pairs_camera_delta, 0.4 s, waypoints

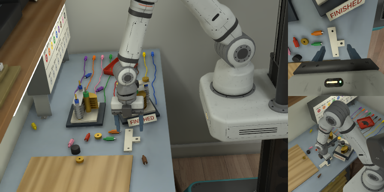R -51 114 1486, 6 85 52, 100 -2 -7, 72. Base. Camera 924, -6 -85 -52

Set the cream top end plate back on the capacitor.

position x=+8 y=+39 z=+20 rotation rx=-0.5 ry=-2.0 rz=-1.6
